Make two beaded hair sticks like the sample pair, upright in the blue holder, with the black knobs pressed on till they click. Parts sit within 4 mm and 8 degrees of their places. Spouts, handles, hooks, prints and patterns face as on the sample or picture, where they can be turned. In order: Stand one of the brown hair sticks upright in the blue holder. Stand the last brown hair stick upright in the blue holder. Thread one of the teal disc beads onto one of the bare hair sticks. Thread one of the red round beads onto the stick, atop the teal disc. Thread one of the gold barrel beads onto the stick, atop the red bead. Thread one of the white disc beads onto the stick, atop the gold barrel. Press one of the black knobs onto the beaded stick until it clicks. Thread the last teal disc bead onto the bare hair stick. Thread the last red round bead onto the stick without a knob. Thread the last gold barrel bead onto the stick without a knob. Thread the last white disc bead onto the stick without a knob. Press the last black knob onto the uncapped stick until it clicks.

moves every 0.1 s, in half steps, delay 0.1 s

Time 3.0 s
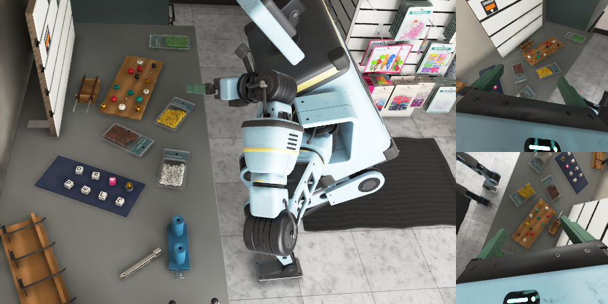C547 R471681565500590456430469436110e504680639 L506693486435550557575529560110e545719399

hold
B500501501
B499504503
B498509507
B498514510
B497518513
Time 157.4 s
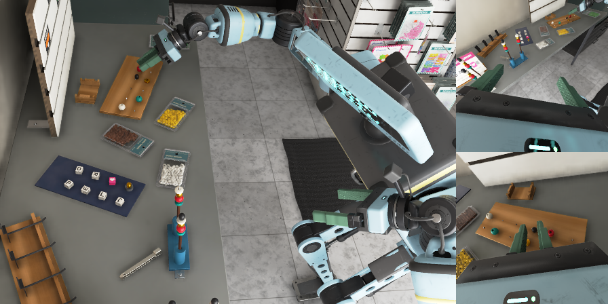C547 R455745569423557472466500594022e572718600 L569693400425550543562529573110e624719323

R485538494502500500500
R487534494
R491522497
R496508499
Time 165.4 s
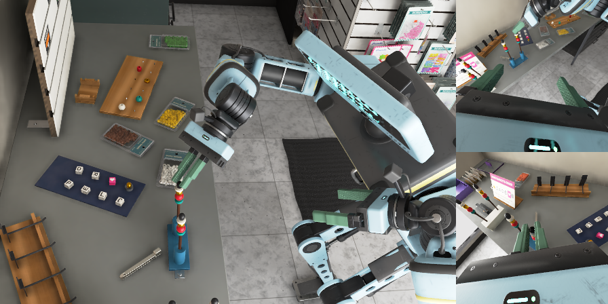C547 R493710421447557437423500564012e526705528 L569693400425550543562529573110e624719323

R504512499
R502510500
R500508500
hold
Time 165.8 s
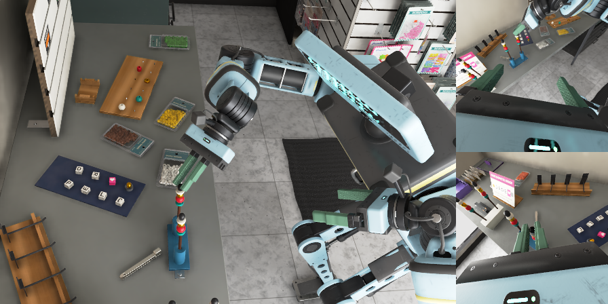C547 R493712421447557437423499564012e526706528 L569693400425550543562529573110e624719323

hold
R500504500500500498510
hold
hold
hold
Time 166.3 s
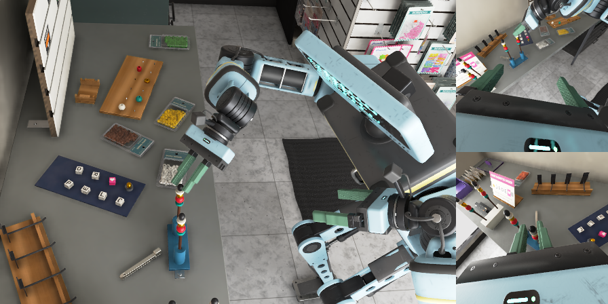C547 R493713421448557437423500564022e526707528 L569693400425550543562529573110e624719323

R502494502
R505488503e502482502
R508472513e503476510
R514456528
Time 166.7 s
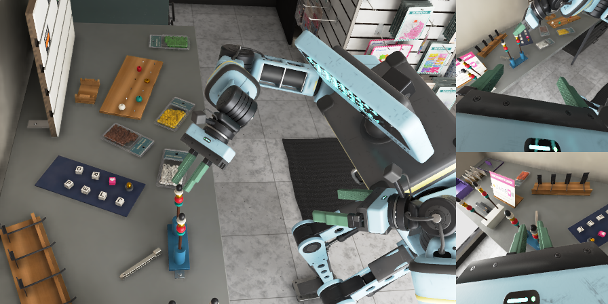C547 R494712421448557437423500564022e526705529 L569693400425550543562529573110e624719323

R515446546500500500538
R514448563
R509454573
R506460578
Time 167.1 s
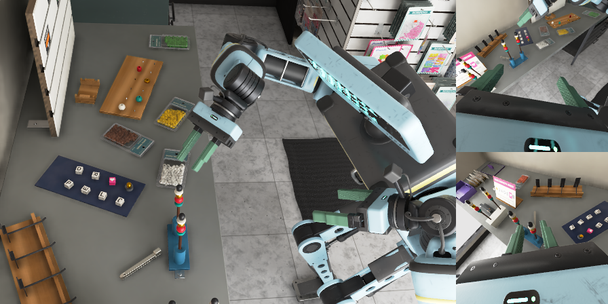C547 R497701431447557437423500564041e527700536 L569693400425550543562529573110e624719323

R504468566
R503478546
R502490524
R501496510
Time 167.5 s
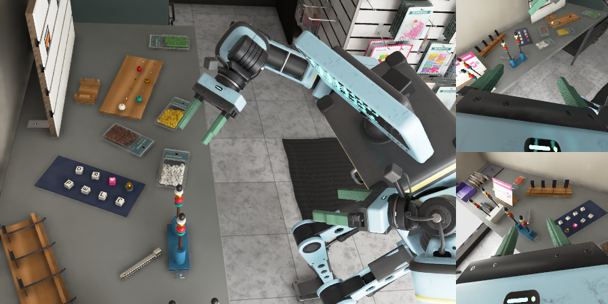C547 R498694445447557437423500564060e530699547 L569693400425550543562529573110e624719323

hold
hold
hold
hold
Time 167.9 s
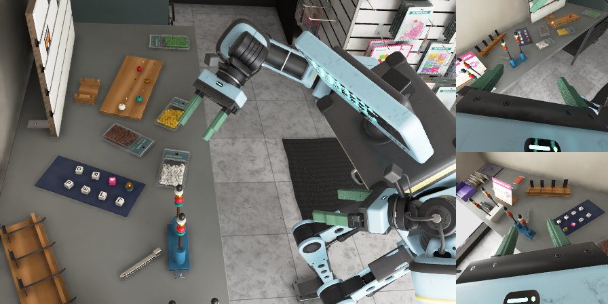C547 R498693446448557437423500564060e530699548 L569693400425550543562529573110e624719323

hold
hold
hold
hold
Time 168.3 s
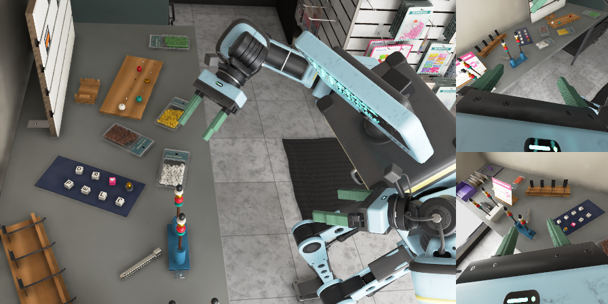C547 R498693446448557437423500564060e530699548 L569693400425550543562529573110e624719323

hold
hold
hold
hold
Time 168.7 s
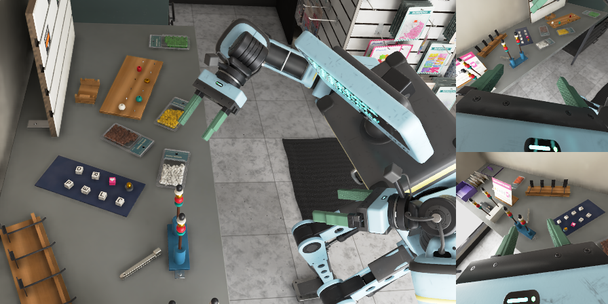C547 R498693446448557437423500564060e530699548 L569693400425550543562529573110e624719323

done
